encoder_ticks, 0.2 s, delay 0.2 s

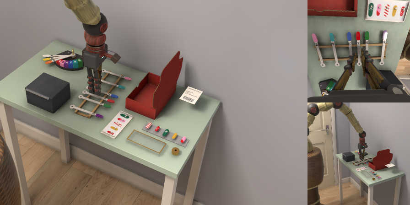R joints 1 31 34 81 0 33 -104, 637 -4 54, 1 0 -100, -97 -23 -1, 16. Torso joints 260. Camera -262 -800 1043, 65 39 -66, 57 -82 8
2054,2405,2435,2971,2053,2422,865,16,260

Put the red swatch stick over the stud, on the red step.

2053,2418,2437,2963,2053,2414,867,16,260
